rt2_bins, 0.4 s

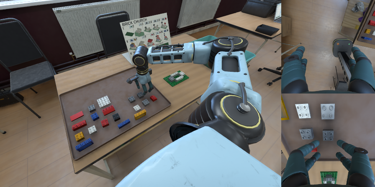R 419 -383 59, -2 -9 -100, 98 -20 0, 42, tips 18 -29 131, 19 30 131, -19 29 131, -19 -29 131. L 397 339 314, 0 0 -100, 0 -100 0, 112, tips 19 66 131, 19 -66 131, -19 -66 131, -19 66 131. Head -44 50. Camera 108 -53 557, 46 -45 -77, -70 -72 0

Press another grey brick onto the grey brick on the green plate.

0 129 130 127 128 128 128 159 128 128 128 128 128 128 128 128 128 128 128 128 128 128 128 128 128 128 0 128 128 128 128 128 128 128 128 128 128 128 128 128 128
